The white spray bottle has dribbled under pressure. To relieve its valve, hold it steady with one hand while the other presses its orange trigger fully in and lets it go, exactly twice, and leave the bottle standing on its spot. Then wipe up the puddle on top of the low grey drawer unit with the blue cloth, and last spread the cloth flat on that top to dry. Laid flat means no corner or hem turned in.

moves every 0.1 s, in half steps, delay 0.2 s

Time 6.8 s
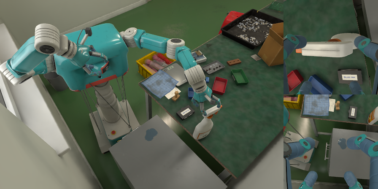C551 R447617389547581536507537407051t500468623i533500623m500533623r467500623e366618385 L570682379542590488461506408083t500548624i549500623m500451623r451500623e535655454

Rt500502500i497500500m500497500r503500500 L521536495t500495500i492500500m500508500r508500500
Rt500507498i490500497m500490497r510500497 L517538496t500504500i488500500m500512500r512500500
Rt500516494i479500491m500479491r521500491 L510536497t500494499i489500499m500511499r511500499
Rt500503499i496500499m500496499r504500499 L506536501t500497500i498500500m500502500r502500500
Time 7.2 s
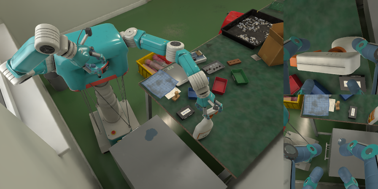C551 R447617389547581536507537407030t500478622i521500621m500521621r479500621e366618385 L575692377542590488461506408073t500547624i539500623m500461623r461500623e535658453

Rt500494502i508500503m500508503r492500503 L500534503t500489500i498500500m500502500r502500500
Rt500490504 L498530501t500490498i484500496m500516496r516500496
L498526501t500497500i498500500m500502500r502500500
L498518501t500494499i493500499m500507499r507500499
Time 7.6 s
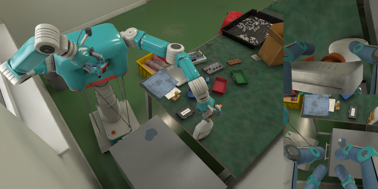C551 R447617389547581536507537407032t500477622i522500622m500522622r478500622e366618385 L575699377542590488461506408057t500537623i533500623m500467623r467500623e535662453

L500510503t500500501i507500502m500493502r493500502
Lm500495501r495500501
Li506500501
Rt500504500i497500500m500497500r503500500 Lt500496500i501500500m500505500r505500500
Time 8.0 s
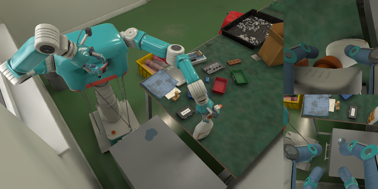C551 R447617389547581536507537407037t500475623i525500623m500525623r475500623e366618385 L575702377543590488461506408054t500534623i534500623m500467623r467500623e536664454

Rt500512500i489500500m500489500r511500500 Lt500494500m500505500r505500500
Rt500512500 Lm500505500r505500500
Rt500506500i491500500m500491500r509500500 Lt500495500m500505500r505500500
Rt500507496i489500495m500489495r511500495 Lt500495500m500505500r505500500
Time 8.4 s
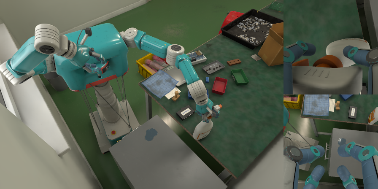C551 R447617389547581536507537407020t500484623i518500623m500518623r482500623e366618385 L575702377543590488461506408046t500530623i536500623m500470623r470500623e536664454

Rt500503500i497500500m500497500r503500500 Lt500494500m500505500r505500500
Rt500506497i491500496m500491496r509500496 Lt500500499m500505500r505500500
Rt500514492i481500487m500481487r519500487 Lt500502500m500505500r505500500
Rt500501499i498500499m500498499r502500499 Lm500505500r505500500
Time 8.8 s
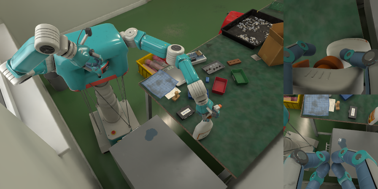C551 R447617389547581536507537407007t500490622i510500621m500510621r490500621e366618385 L575702377543590488461506408036t500525623i535500623m500476623r476500623e536664454

Rt500501500i497500499m500497499r503500499 Lm500505500r501500500
Rt500495503i505500503m500505503r495500503 Lm500505500
Rt500499501i501500501m500501501r499500501 Lm500505500r500500499
Rt500498502i503500503m500503503r497500503 Lt500499500m500502500r502500500
